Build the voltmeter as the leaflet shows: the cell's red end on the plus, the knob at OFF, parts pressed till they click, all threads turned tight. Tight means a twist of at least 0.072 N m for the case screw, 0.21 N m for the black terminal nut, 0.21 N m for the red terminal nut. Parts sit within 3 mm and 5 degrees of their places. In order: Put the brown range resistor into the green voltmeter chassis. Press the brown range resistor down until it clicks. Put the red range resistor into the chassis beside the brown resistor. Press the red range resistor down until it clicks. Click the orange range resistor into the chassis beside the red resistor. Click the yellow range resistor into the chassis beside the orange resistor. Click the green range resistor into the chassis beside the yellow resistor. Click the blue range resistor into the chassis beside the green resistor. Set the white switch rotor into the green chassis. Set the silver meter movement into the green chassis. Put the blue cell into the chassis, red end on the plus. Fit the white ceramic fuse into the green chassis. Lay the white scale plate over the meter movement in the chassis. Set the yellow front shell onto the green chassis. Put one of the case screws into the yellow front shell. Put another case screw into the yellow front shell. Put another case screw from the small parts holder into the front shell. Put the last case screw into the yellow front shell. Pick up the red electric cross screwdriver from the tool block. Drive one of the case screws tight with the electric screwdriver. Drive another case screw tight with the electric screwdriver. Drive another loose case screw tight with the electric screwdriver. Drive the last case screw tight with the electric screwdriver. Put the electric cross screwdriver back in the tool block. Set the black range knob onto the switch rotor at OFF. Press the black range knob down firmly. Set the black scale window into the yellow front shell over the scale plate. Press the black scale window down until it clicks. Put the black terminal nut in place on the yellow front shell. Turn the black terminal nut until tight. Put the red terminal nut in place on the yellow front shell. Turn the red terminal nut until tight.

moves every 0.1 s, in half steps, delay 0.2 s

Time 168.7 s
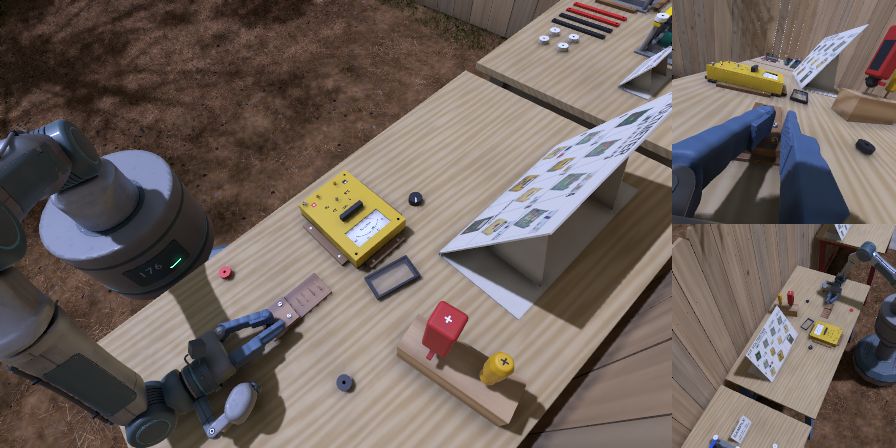C556 R452664304579511560560505420013e381571300

hold
R501498502
hold
R501498502
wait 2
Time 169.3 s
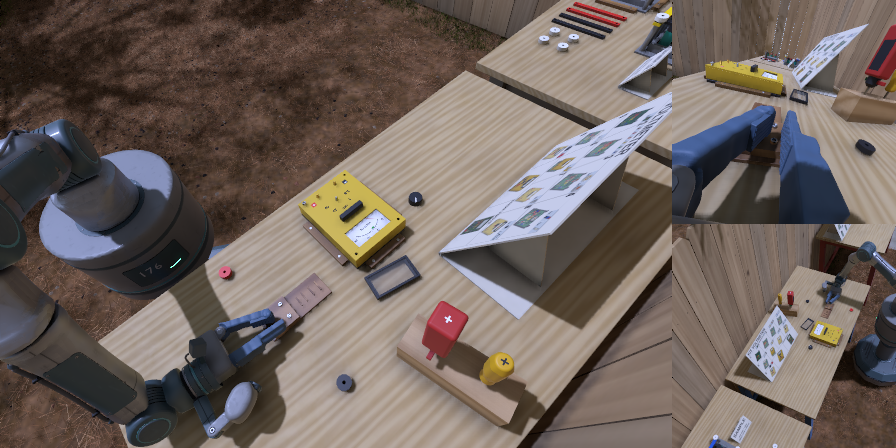C556 R452664304579511560560505420013e381571300

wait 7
R498498500501500502500
R498502500
R500506500
R500510502
R500508502
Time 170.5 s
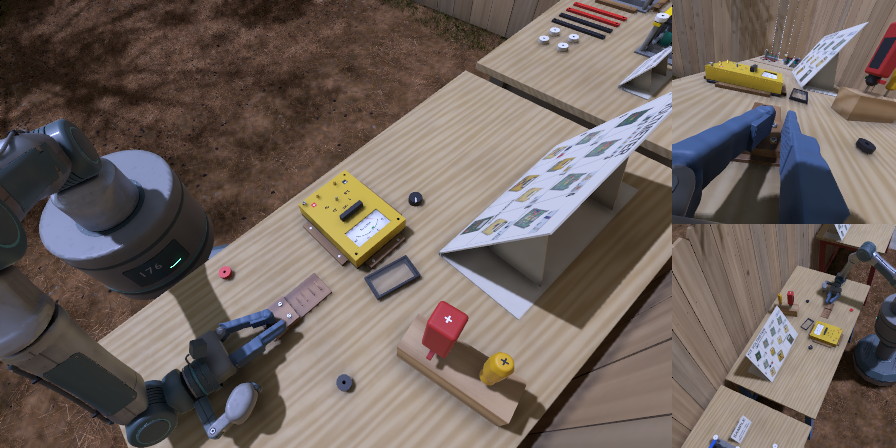C556 R452665304579511560560507420013e381571300

R498504502
R500502502500500500500
hold
hold
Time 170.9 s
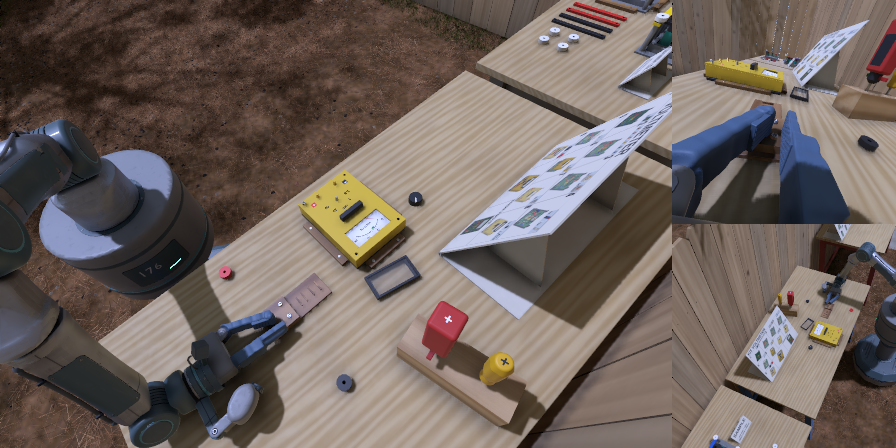C556 R452666304579511560560506420013e381573299

hold
R500502502500500500493
hold
hold
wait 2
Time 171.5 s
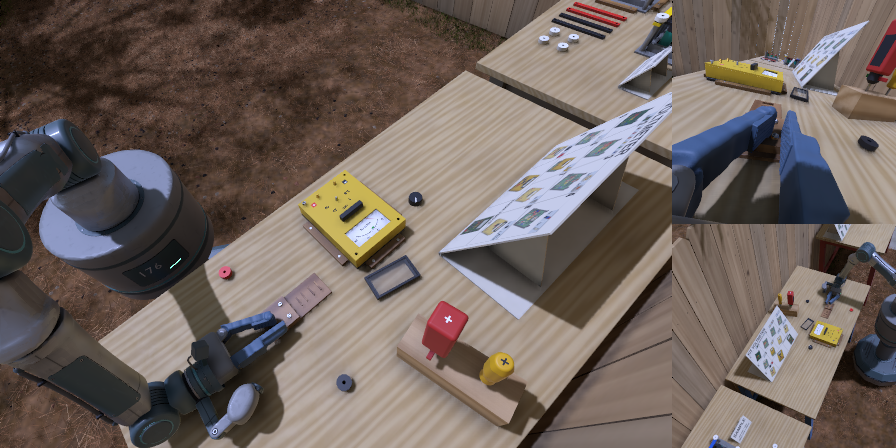C556 R452666304579510560560506420008e381573299

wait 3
R500502502
R499500504
hold
hold
R499498504
hold
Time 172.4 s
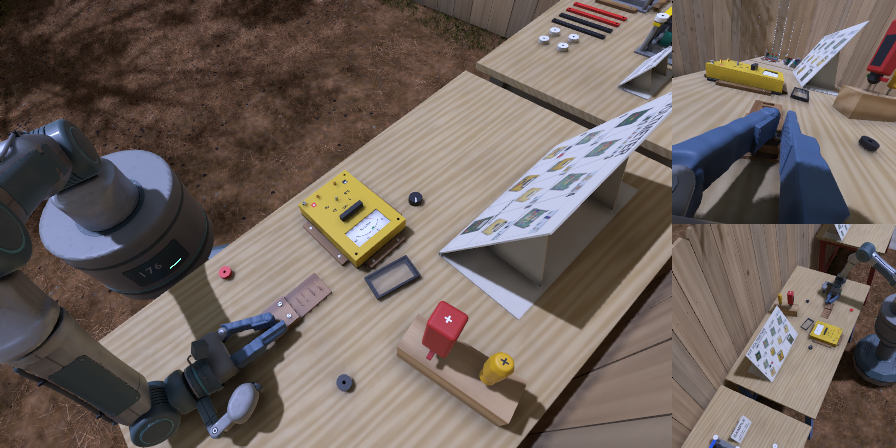C556 R452666304579511560560506420007e381572299

hold
R500496502
R500494502
hold
R498494502
R498492502
hold
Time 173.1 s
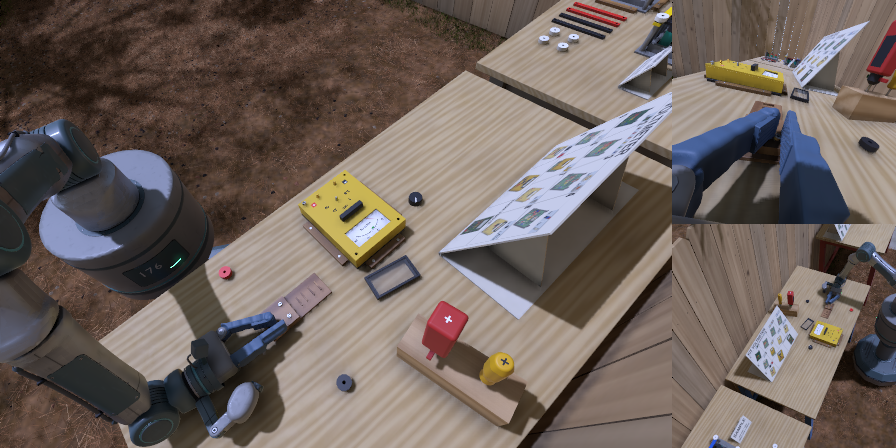C556 R452665304579511560560506420007e381572299

hold
hold
R500496502
R500492502
R500490502
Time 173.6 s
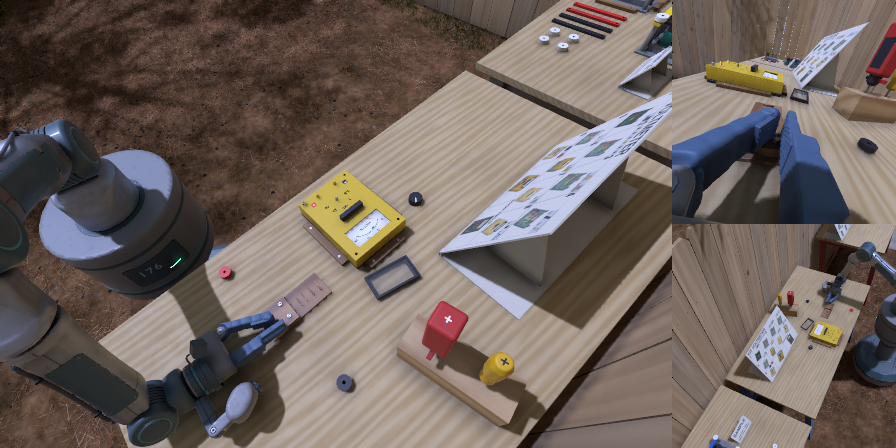C556 R452665304579511560560506420007e381571300

R500492502
R500494502
hold
R496496501
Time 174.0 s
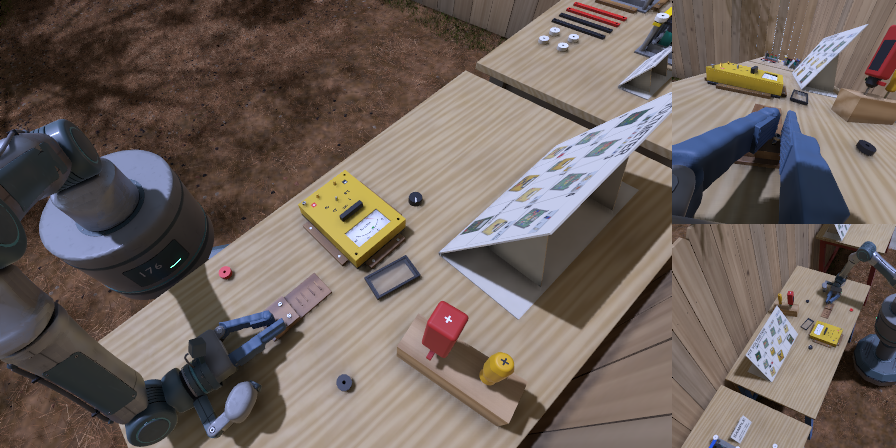C556 R452663304579511560560506420007e381570300

R494498499
R494498497
R494500497
R496500499
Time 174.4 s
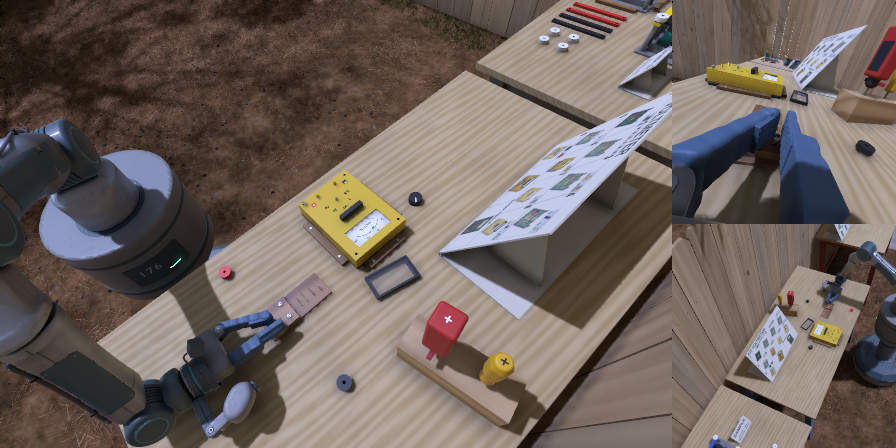C556 R452663304579511560560506420007e380570300

R498502500
R500502502
R500502502
hold
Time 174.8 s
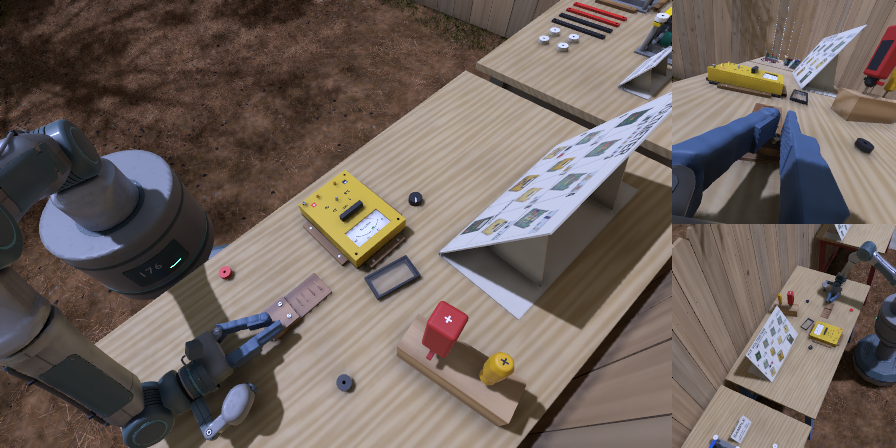C556 R451664303579511560560507420007e380571299

hold
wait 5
R499478504
R507458509
R536454533496502499500
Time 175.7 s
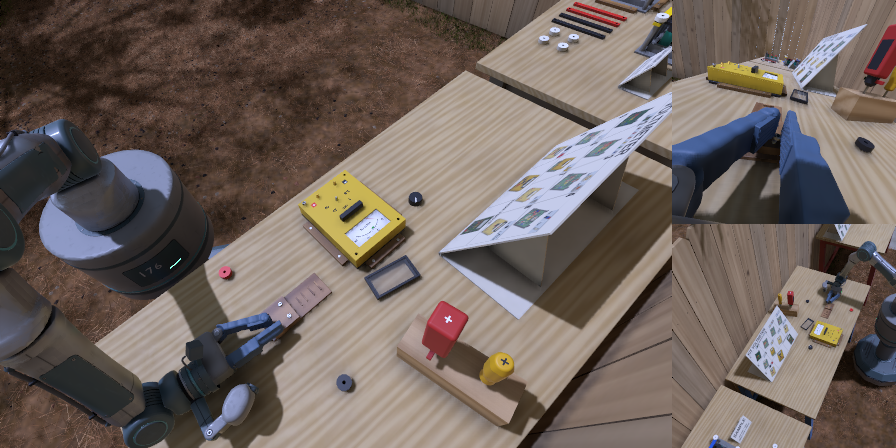C556 R451662303579510560560507420007e380570300

R568466560496506497500
R586478576495508497500
R589484577495510497500
R591484577495510496500
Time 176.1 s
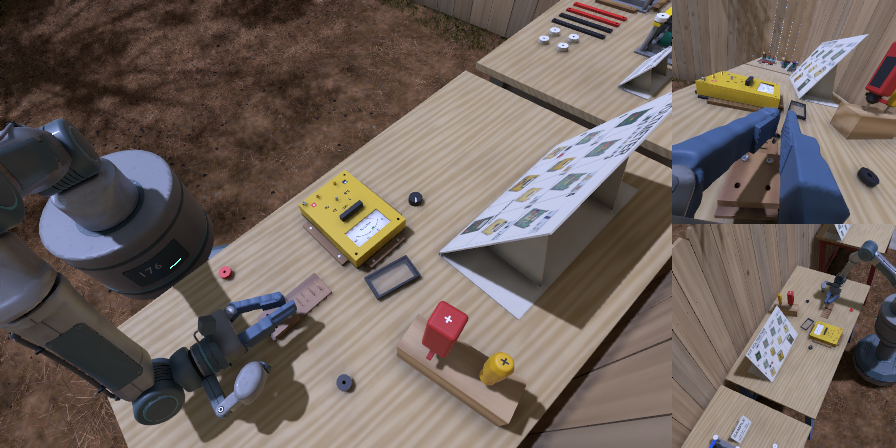C556 R464655314581511557557504418007e387562310

R590486579493510495500
R588488577494510494500
R580492570495510497500
R558506550
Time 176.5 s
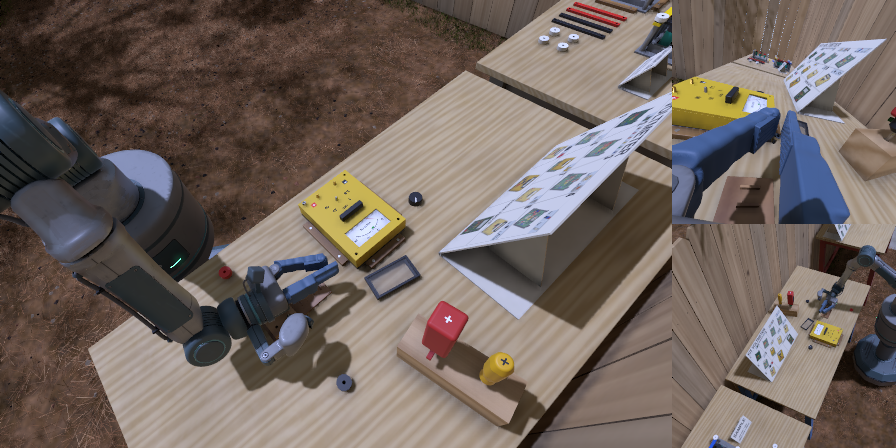C556 R486653333586511550550498414007e399559324

R530518529499504499500
R510514510
hold
R497496500
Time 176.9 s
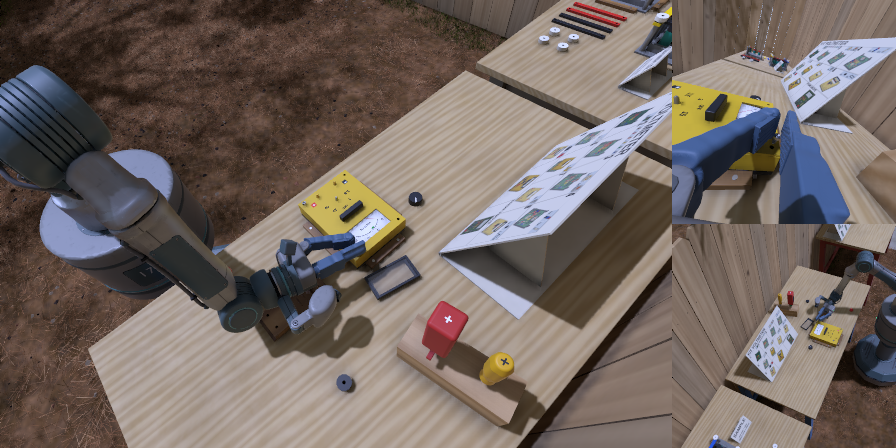C556 R492656338587511548548497412007e405561329

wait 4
R496498498
hold
hold
R497496500
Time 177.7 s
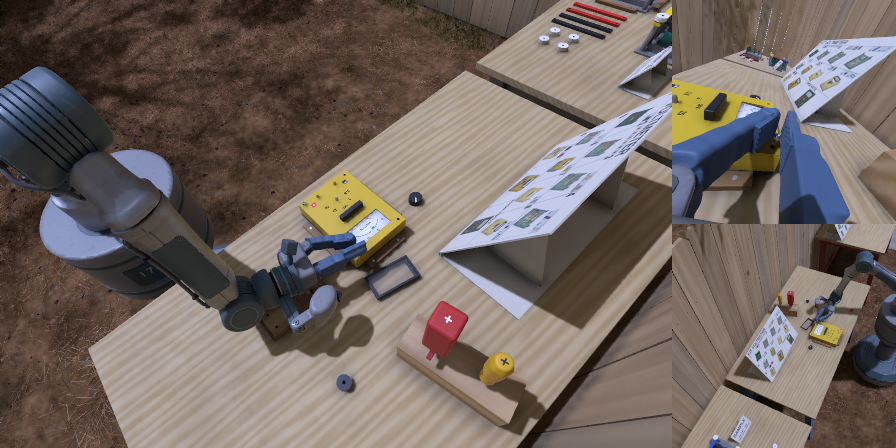C556 R492656338587511548548497412007e405561329

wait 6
R500502503
R501506504
R500506503
hold
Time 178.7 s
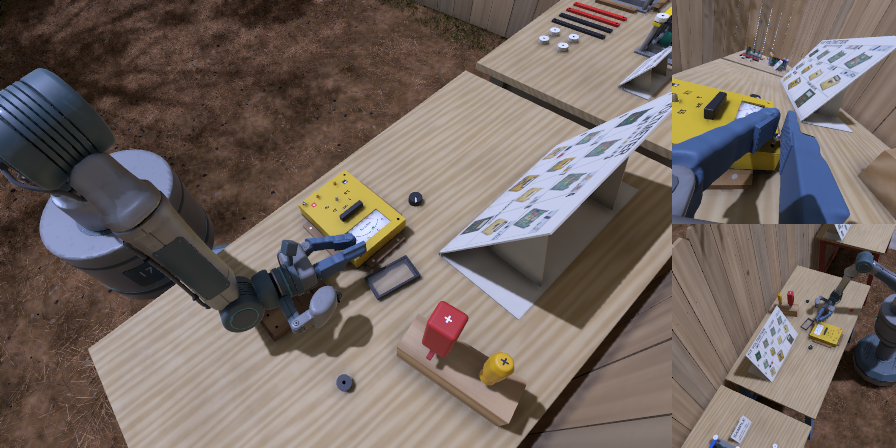C556 R493657338587511548548497412007e406562329

R497502500
R497504500
R497504500
R497502500
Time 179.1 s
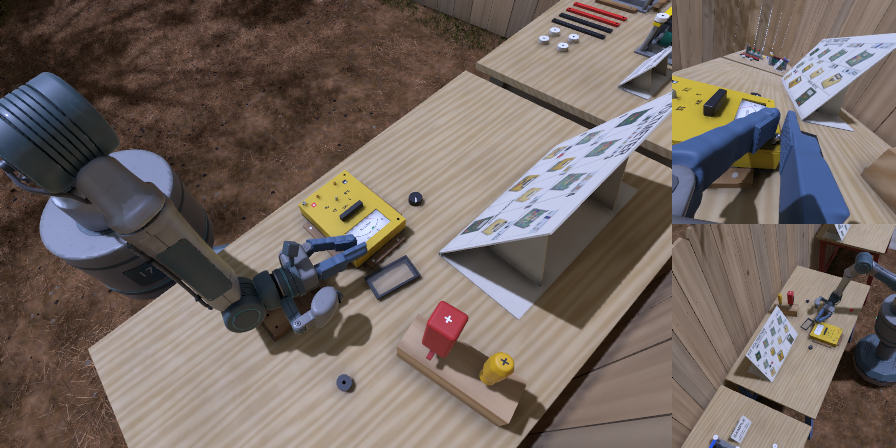C556 R493658338587511548548497412007e406563329

hold
hold
R499496501
R499496501500500500506
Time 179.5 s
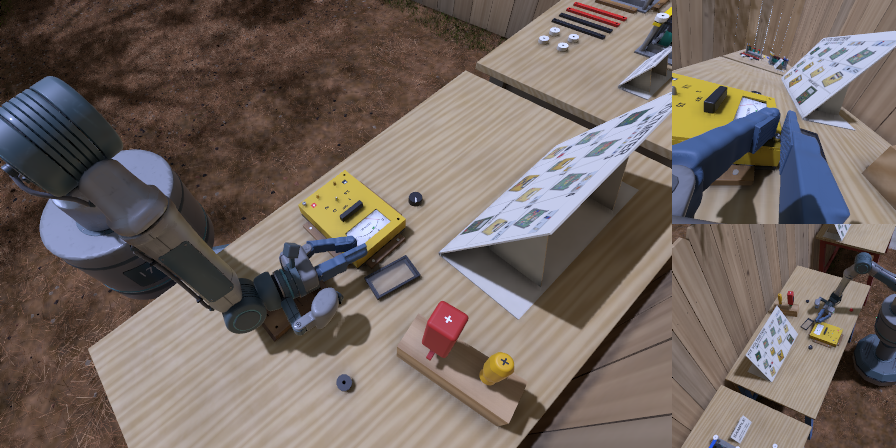C556 R493659338587511548548497412007e407563328

hold
hold
hold
hold
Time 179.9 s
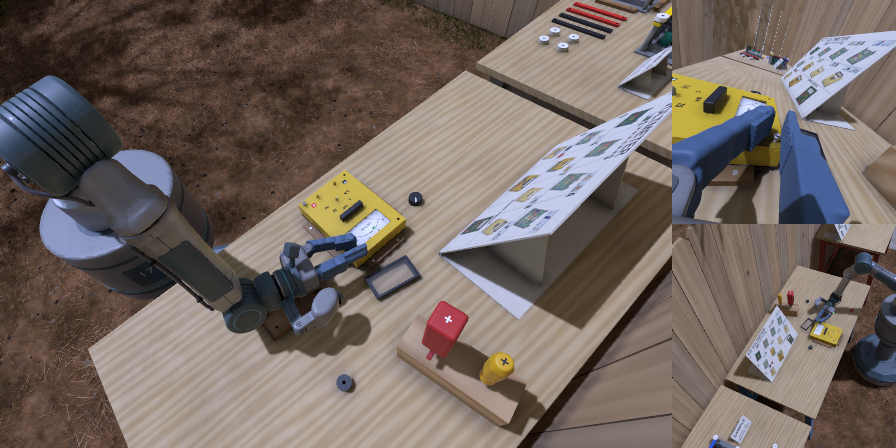C556 R493659338587511548548497412013e407563328

hold
R497496503
R496496504
hold
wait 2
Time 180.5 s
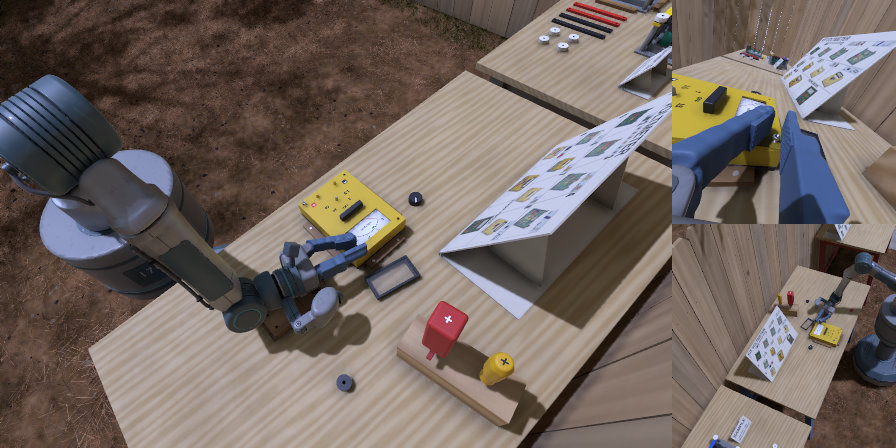C556 R493658339587511547548496412013e407563329

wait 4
R496496501
R496492501500498500500
R491474502498492504500
R484460506495482510500
R469472510484456521500
R454496513473432532500
R447510508463422534500
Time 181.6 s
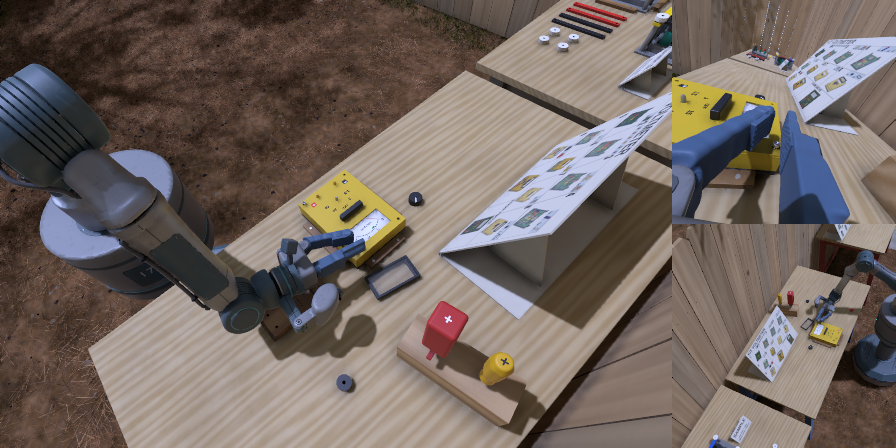C556 R490653340581517556558497418013e402557329

R446514504457418529500
R448512501454416521500
R450512498454416513500
R454510494454414506500
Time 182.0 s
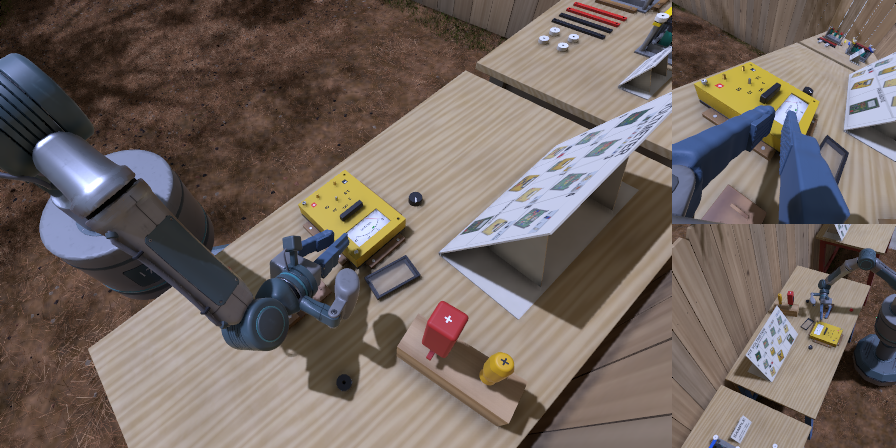C556 R478656342524554580596497473013e404558331

R455508491458412501500
R459508490462410495500
R462506486467410490500
R463504484475408487500
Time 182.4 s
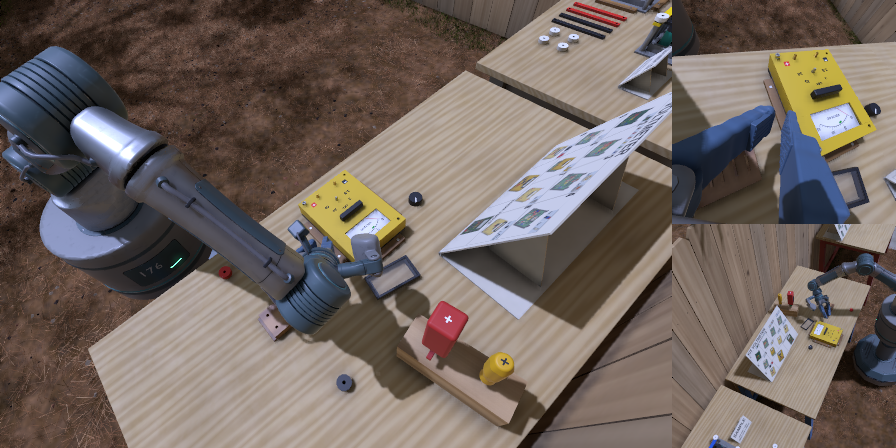C556 R470658340482575563595498530013e411559340

R464504482481404488500
R468504482487402491500
R471504482494402495500
R469504480496402500500
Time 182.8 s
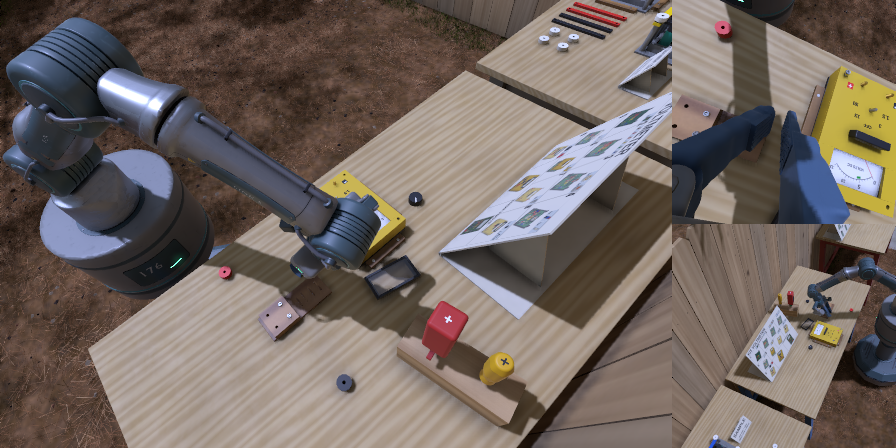C556 R463659336458587527554500584013e412556350

R472502477495402506500
R473500477495404513500
R476500474493406518500
R478500472487406521500
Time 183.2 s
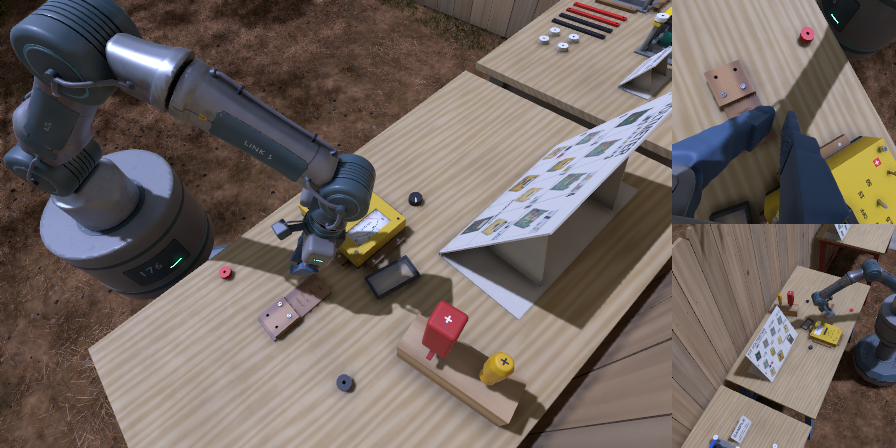C556 R457661331451586490483502599013e412551359

R480500472479408523500
R483498472470410523500
R485498469464412521500
R487496467460414516500
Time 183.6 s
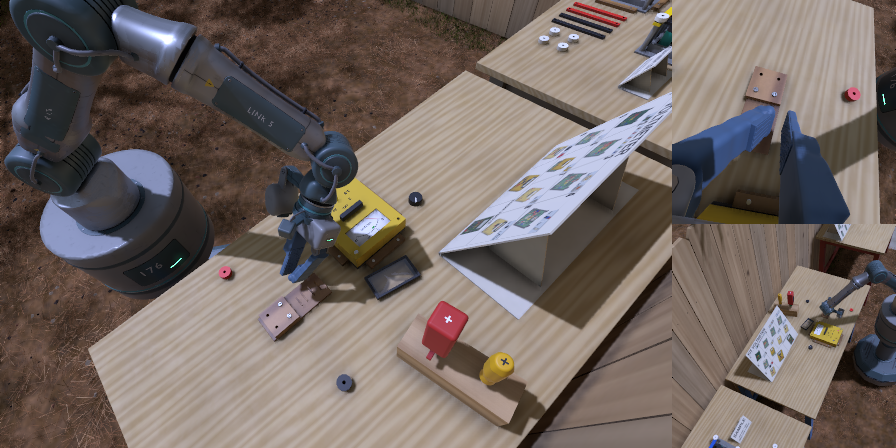C556 R452661323462572442419504558013e409547370

R489496467456416511500
R491496469455420504500
R494498471454424498500
R494498472455428492500
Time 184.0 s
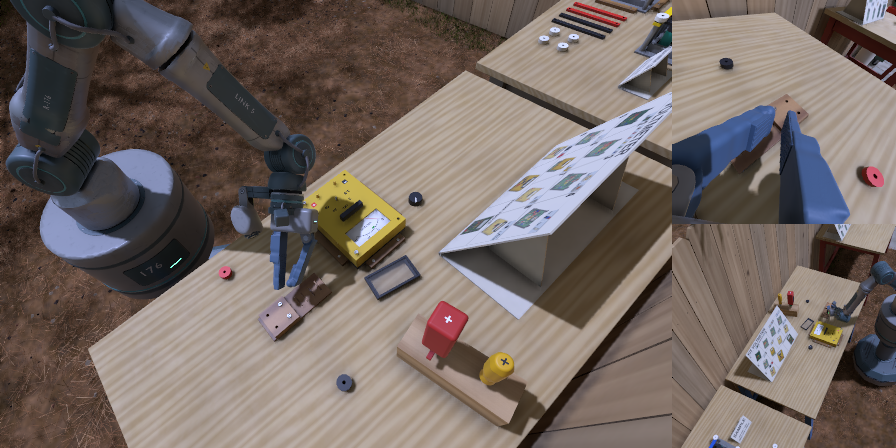C556 R450660316504546411400505498013e407544375

R495500474458430487500
R495514479468442486500
R495526487478458487500
R495520495488478491500
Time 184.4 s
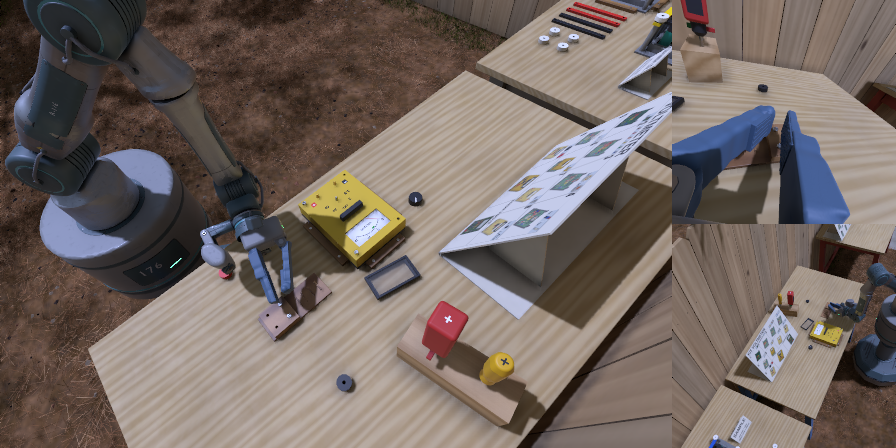C556 R450661310551518416414505449013e416555364

hold
hold
hold
hold
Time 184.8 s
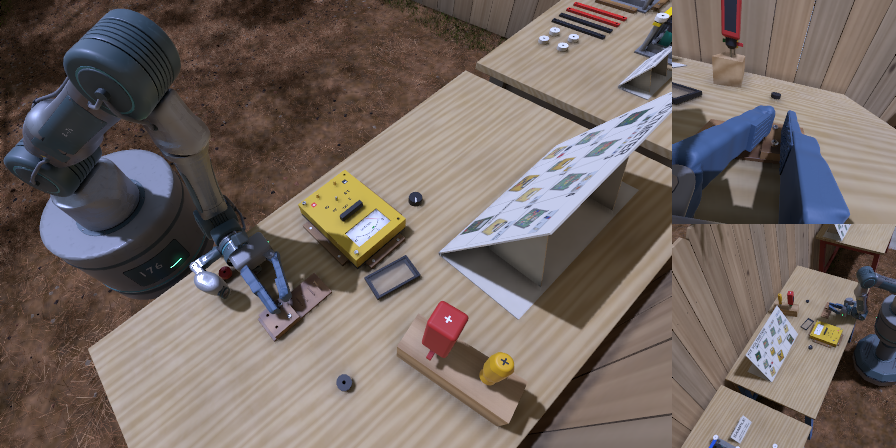C556 R450664309560511421420506440013e420562358

hold
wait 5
R496498501500498498500
R494498501
R494502501500500498500
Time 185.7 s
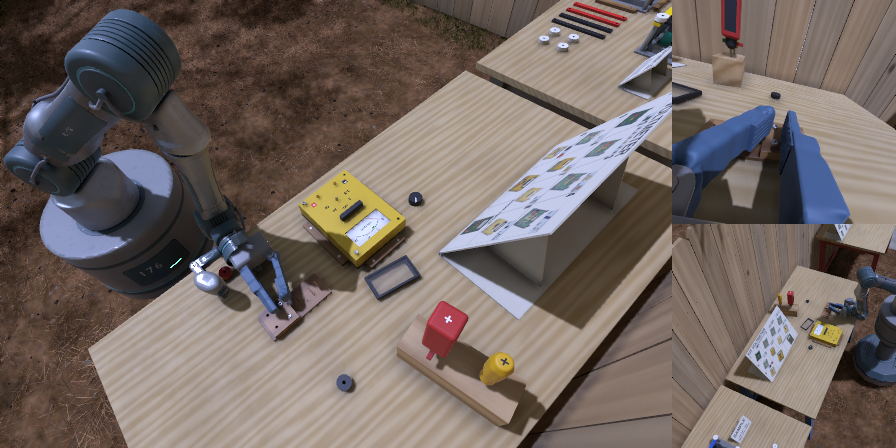C556 R450664309560511421420506440013e420563358

R496506501
R498510500
R498510500
R498506500
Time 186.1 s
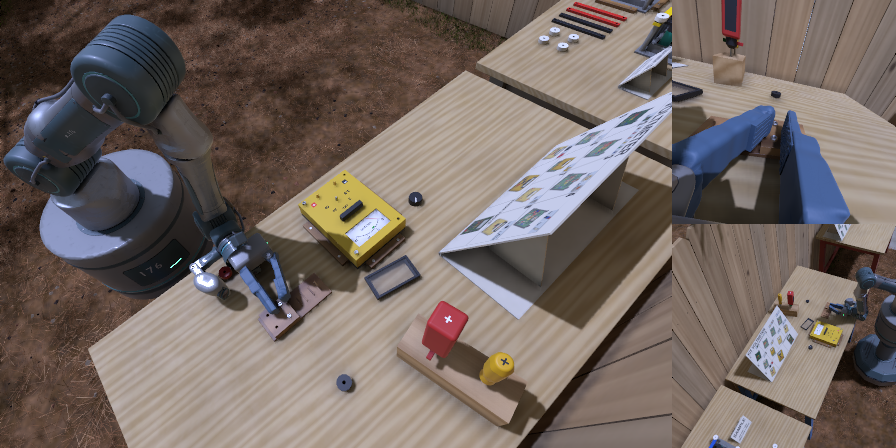C556 R449666309560511421420506440013e421565358

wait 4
R498504500500500498493
hold
hold
hold
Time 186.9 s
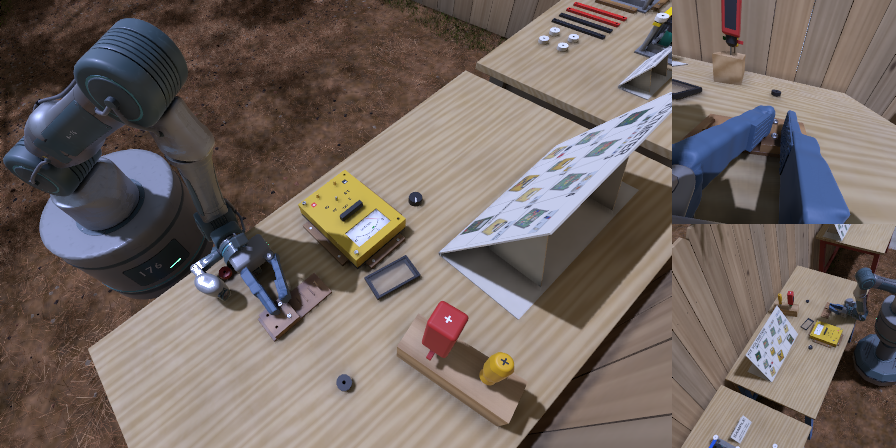C556 R449666309560511421420506440013e421565357

hold
hold
R494504500500502500497
hold
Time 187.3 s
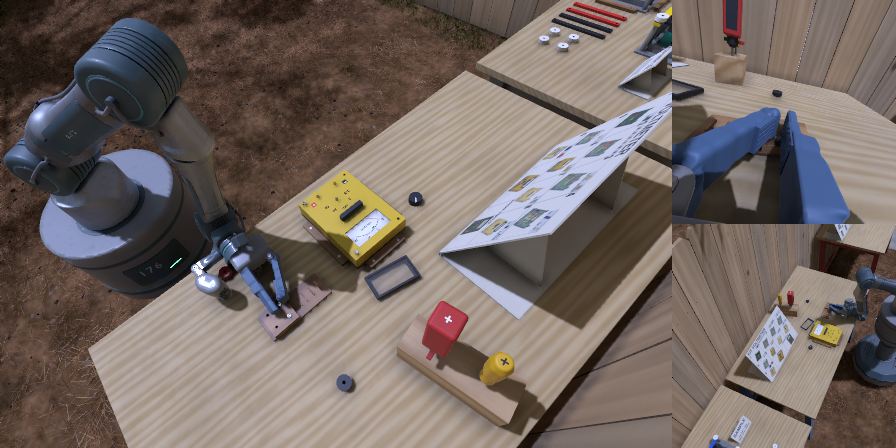C556 R450666309561511421421507440007e421565357

hold
R496502500
R498500502
hold
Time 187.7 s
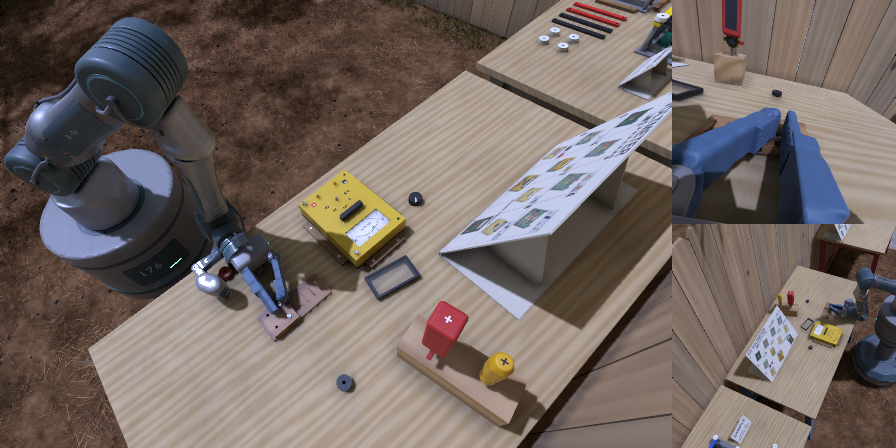C556 R450666309560511421420507440007e421565358

hold
R498498500
hold
hold
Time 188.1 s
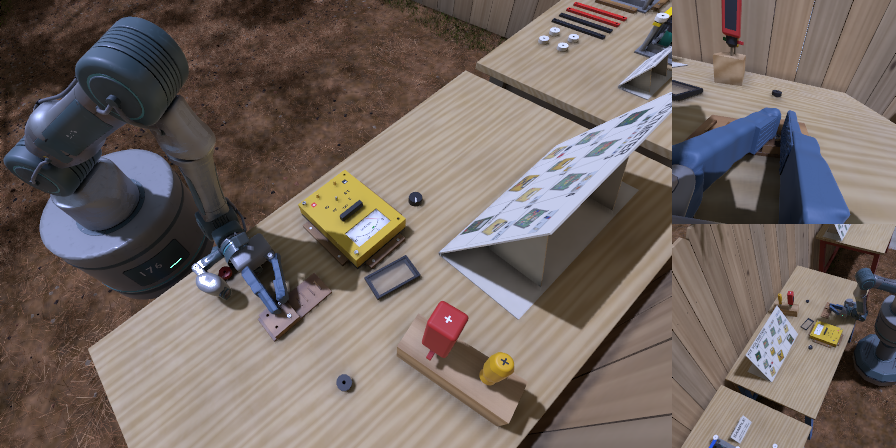C556 R450666309560511421420507440006e421565358

hold
R496496500
R494500500500500502505
R494498498
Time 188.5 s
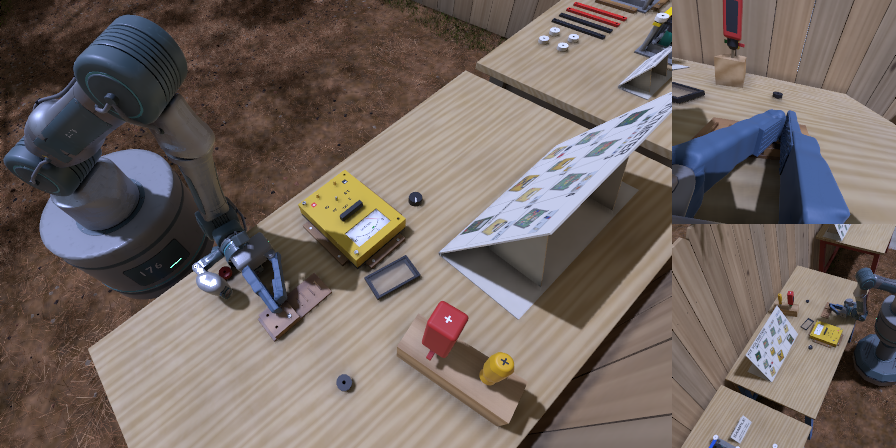C556 R450665310560511421420507440000e421564358

hold
hold
hold
R498498500500500500512
hold
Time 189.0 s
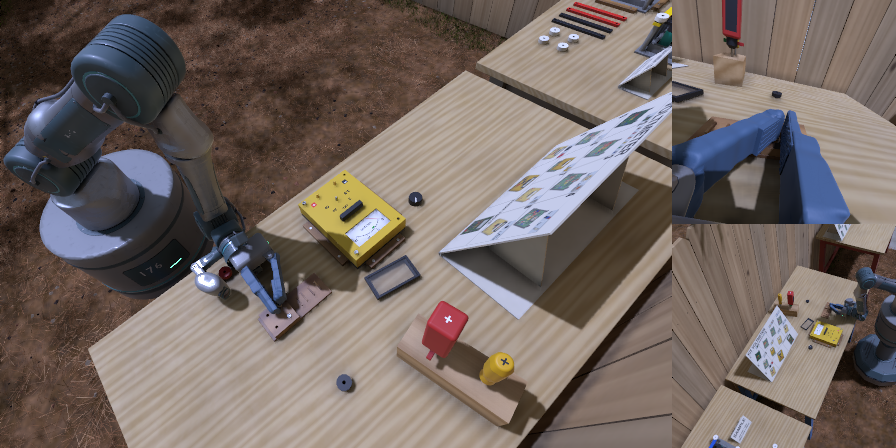C556 R450665309560511421420507440002e421564358

hold
hold
R496496502
R494498501500500498500
R494502499
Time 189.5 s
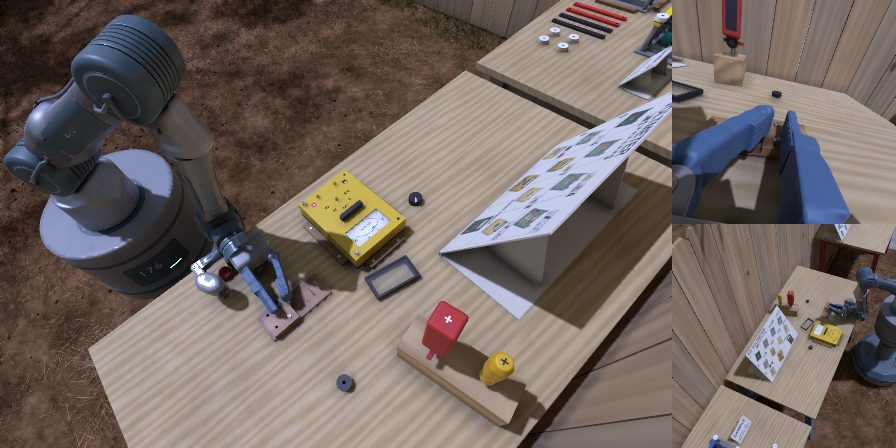C556 R450665309560511421420506440014e421564358

R496506500
R498506500
hold
R498504500500500498492
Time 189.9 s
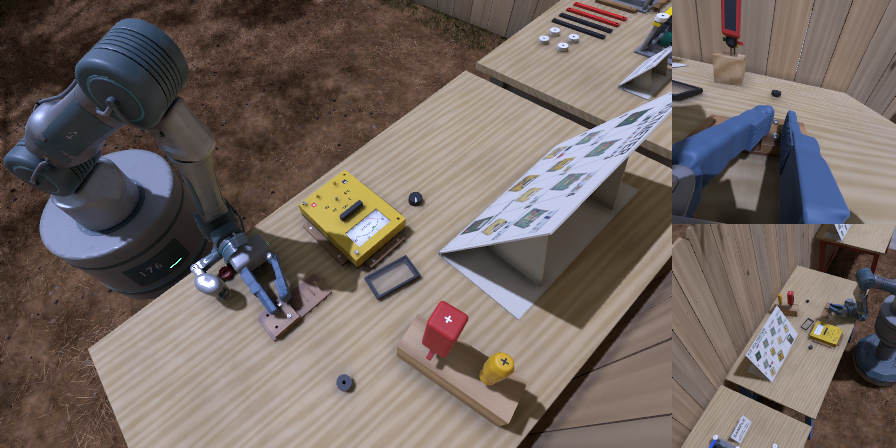C556 R449666309560511421420507440014e421565358

hold
hold
hold
R494504500500502500500
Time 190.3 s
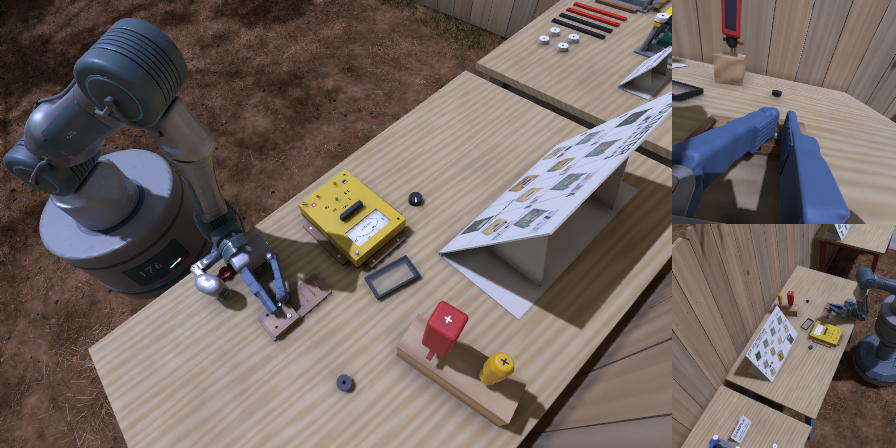C556 R450666309561511421421508440007e421565358

hold
R494504500500502500497
hold
R494504500500500500500
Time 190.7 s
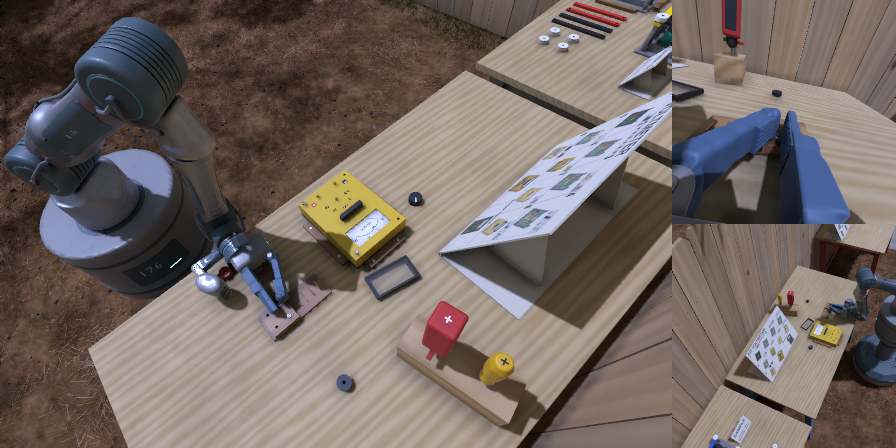C556 R450666309560511421420508440006e421565358

hold
R494504498500500500508
R494502498
R494498498
R494496498498500502500
R496494500496500504500
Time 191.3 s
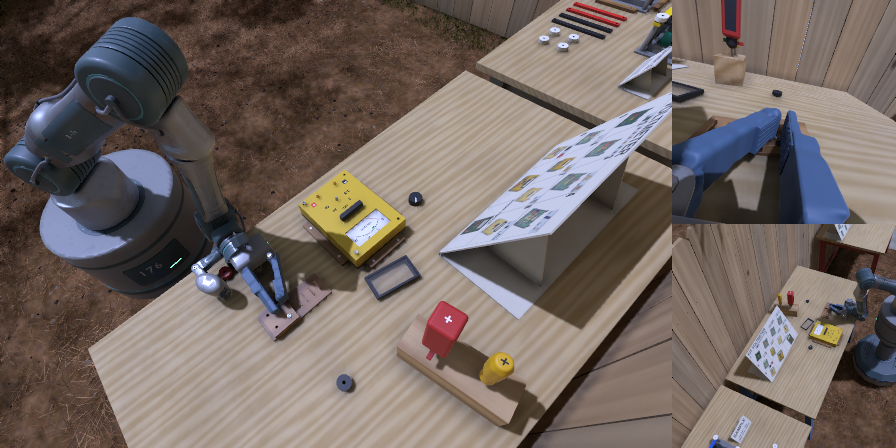C556 R449666309561511421420508440011e421565358

R498498502
R498504502
R498504500
hold
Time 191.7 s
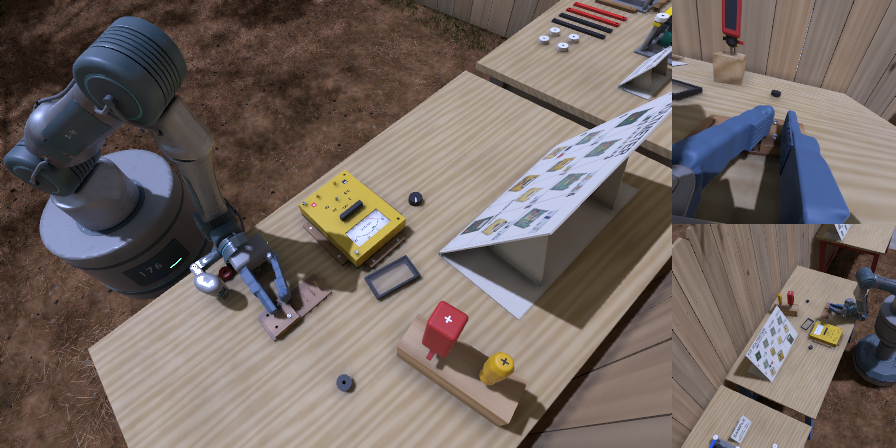C556 R449666309560511421420506440014e421565358

R498502500500500500492
hold
hold
hold
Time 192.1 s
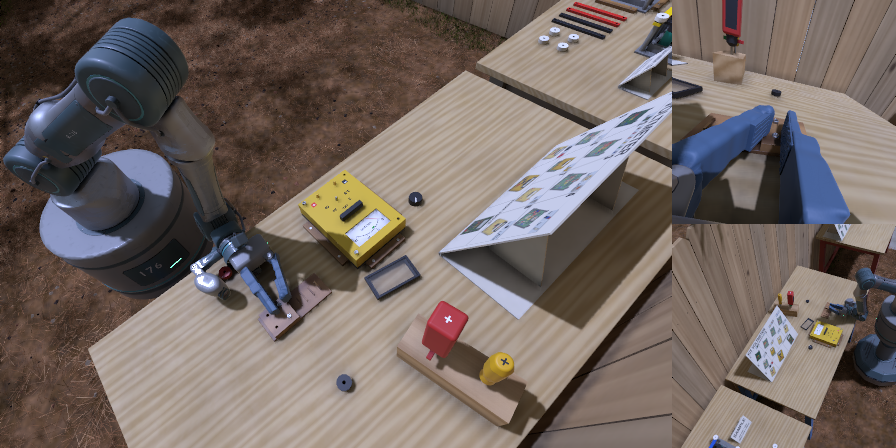C556 R449666309560511421420505440008e422565358

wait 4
R498502500
R498500502
R498498502
hold
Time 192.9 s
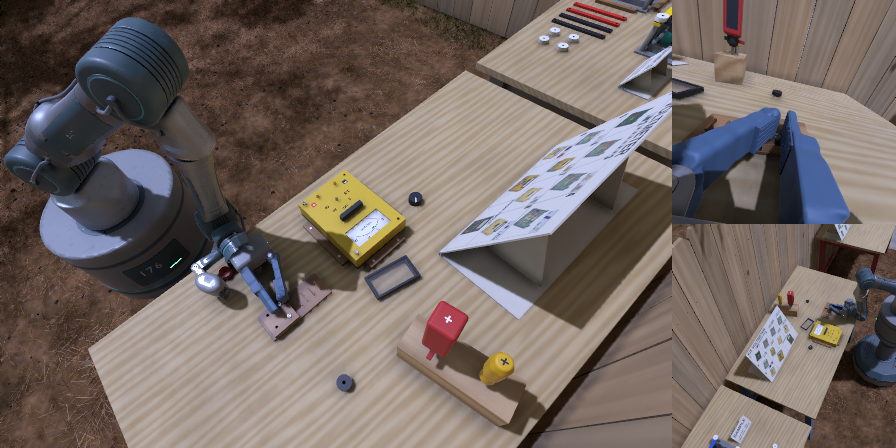C556 R449666310560511421420505440007e422565358

hold
hold
R498496500
hold
R498494502
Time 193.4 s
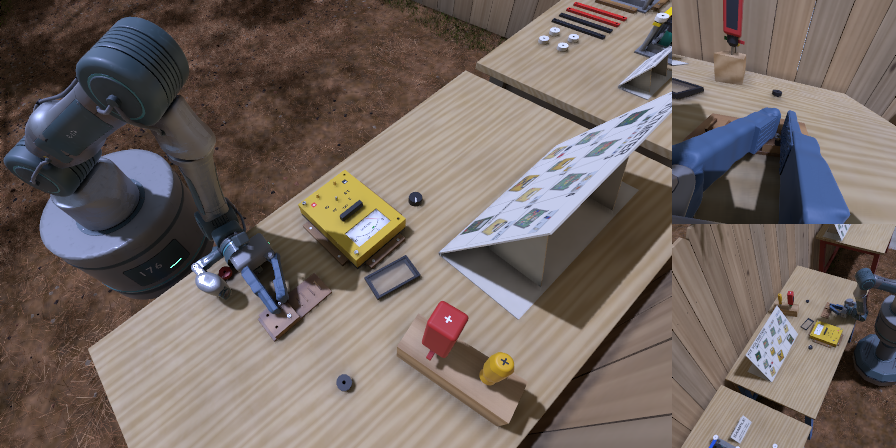C556 R450666310560511421420505440007e421565358

R498494502
R498492500
hold
hold
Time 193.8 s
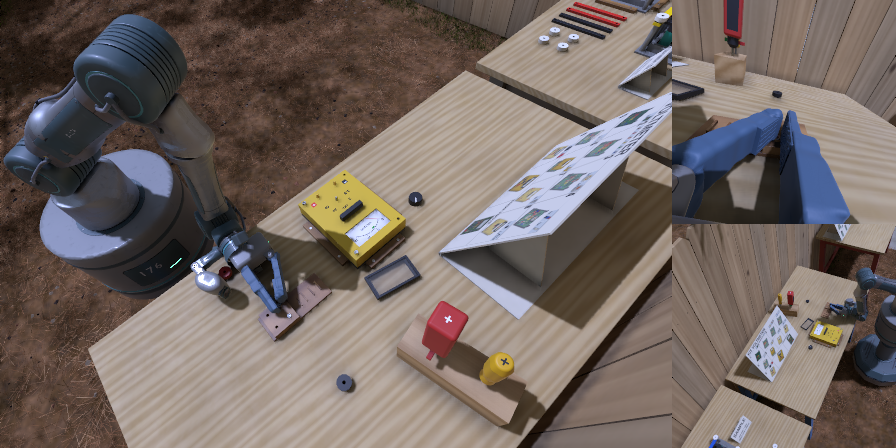C556 R450665310560511421420506440002e421564359

R498496502
hold
hold
R498498500500500500512
hold
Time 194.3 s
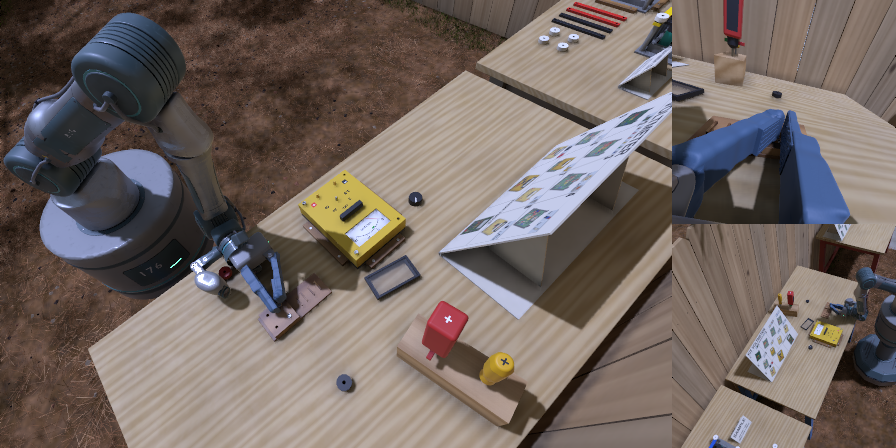C556 R450665310560511421420505440002e421564359

hold
hold
hold
R496498499500500498500
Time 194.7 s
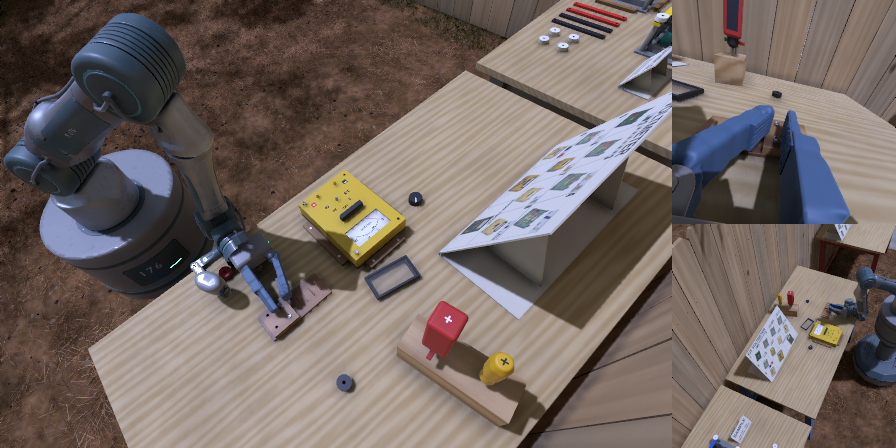C556 R450665310560511421420505440014e421564359

R494502497503500496500
R494506497
R496506500
R498504500
hold
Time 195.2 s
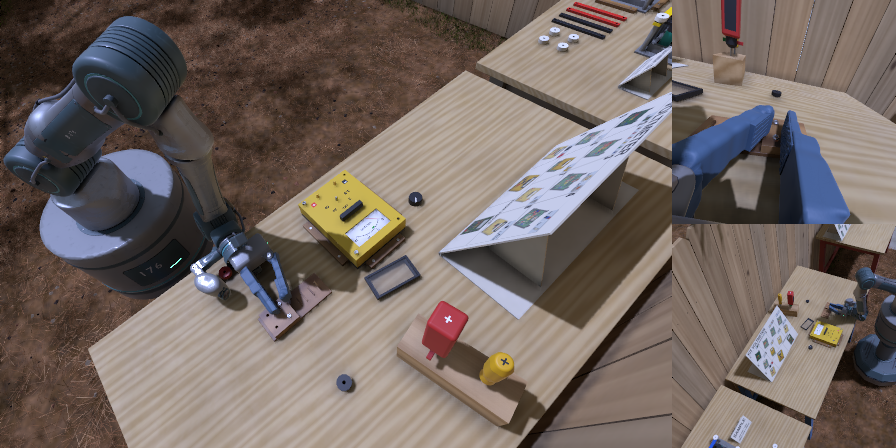C556 R449666309560511421420507440014e421565358

R498504500500500500492
hold
hold
hold
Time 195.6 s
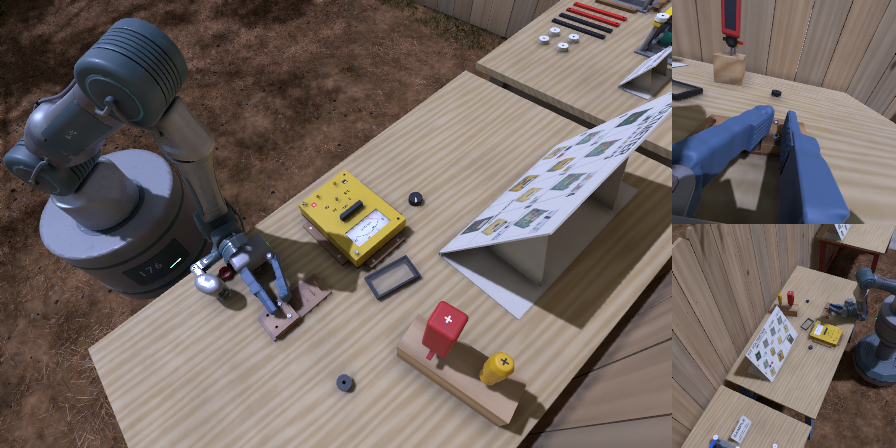C556 R449666309561511421420507440008e421565358

hold
R496504500500500500497
hold
hold
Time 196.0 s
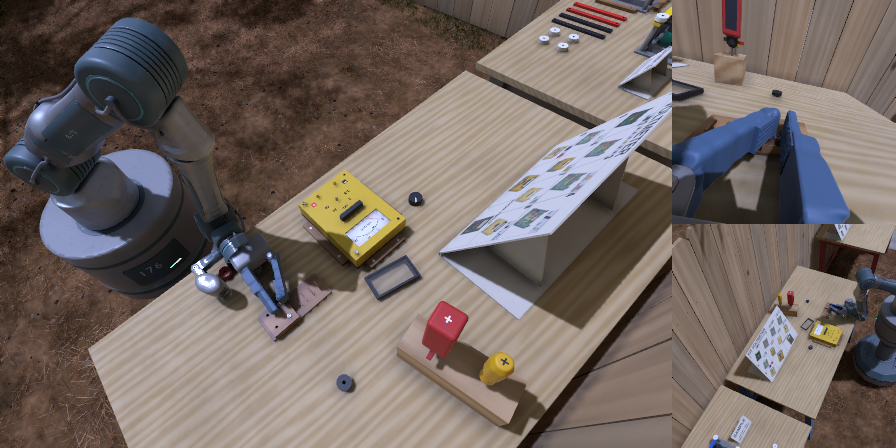C556 R449666309561511421420507440007e421565358

R496502500
R498500500
R498498500
hold
hold
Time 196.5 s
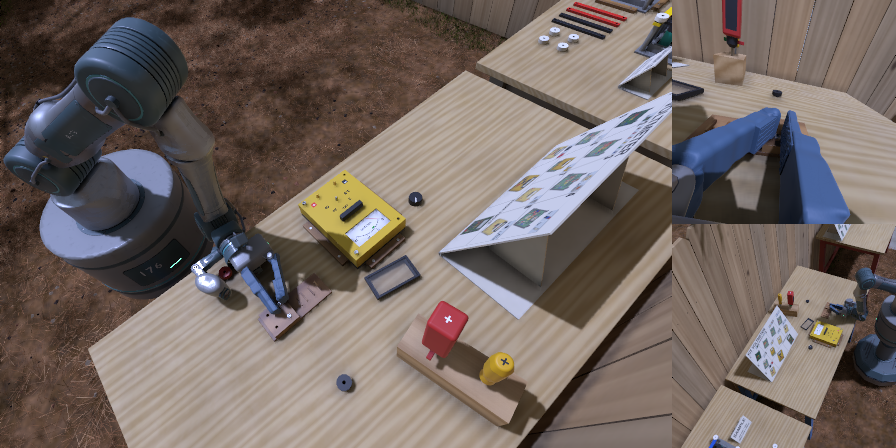C556 R450666309561511421420507440007e421565358

hold
R492502498500502502505
hold
R494500498
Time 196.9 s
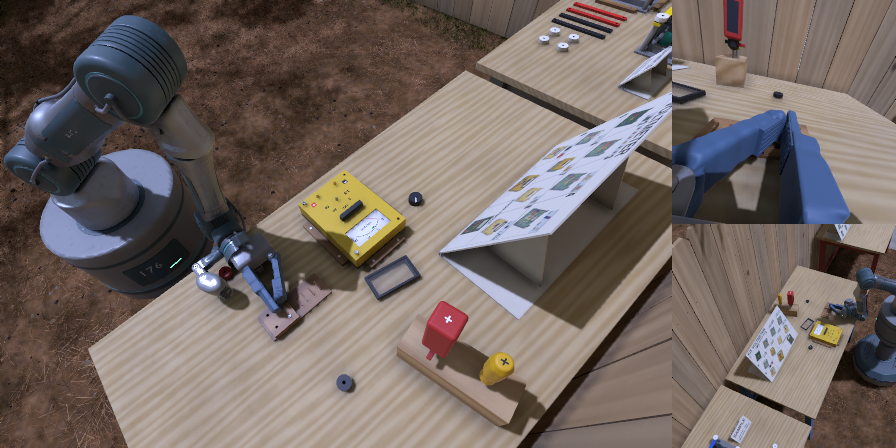C556 R450665310561510421420508440000e421564358

hold
R500500500500500500500
hold
R498498500
